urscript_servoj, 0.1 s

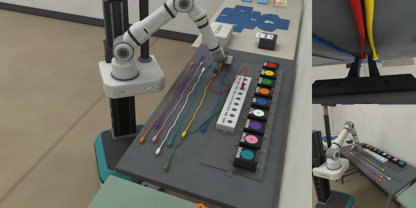R joints -78 45 106 100 43 36, 45 643 18, -56 59 -58, -73 -69 0, 18. Torso joints 479. Base. Camera 1651 -252 994, -78 21 -59, 26 96 0
servoj([-1.3585, 0.7902, 1.8466, 1.7513, 0.7520, 0.6269])
rq_move(212)
set_torso([0.479])
set_base([0.000, 0.000, 0.0000])

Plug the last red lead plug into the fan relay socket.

servoj([-1.3580, 0.7937, 1.8469, 1.7545, 0.7533, 0.6224])
set_base([0.000, 0.000, -0.0003])
